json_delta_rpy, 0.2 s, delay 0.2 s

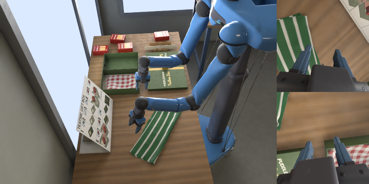R 501 -36 125, 12 4 -99, 99 4 12, 51. L 577 287 126, 24 1 -97, 54 -84 12, 55. Base. Camera 575 1138 1397, -3 -67 -75, -99 9 -4

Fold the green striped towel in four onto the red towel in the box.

{"right": {"position": {"x": -6.6, "y": 42.9, "z": -2.6}, "rotation": {"roll": -1.1, "pitch": 1.0, "yaw": 9.8}, "grip": 0.67}, "left": {"position": {"x": -46.9, "y": -3.1, "z": -3.0}, "rotation": {"roll": 2.9, "pitch": 1.4, "yaw": -13.6}, "grip": 0.72}}
